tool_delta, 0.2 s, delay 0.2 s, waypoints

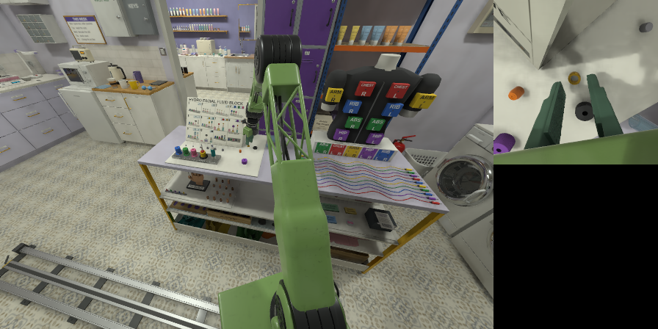R 15 613 958, -11 99 9, 61 0 79, 30. Base. Head -16 40. Camera 1495, 0 64 77, 100 0 0

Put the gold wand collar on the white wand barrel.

R498498524 B500500500 E500500
